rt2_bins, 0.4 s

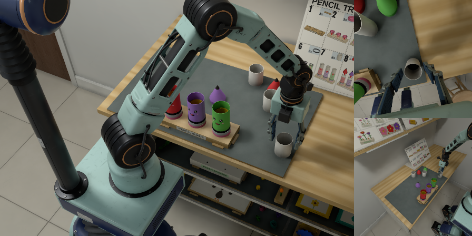R 408 -278 71, 0 0 -100, 1 -100 0, 68. Base. Camera -486 -511 1189, 55 38 -74, 50 -86 -8

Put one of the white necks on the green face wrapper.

0 127 128 127 128 128 128 167 128 128 128
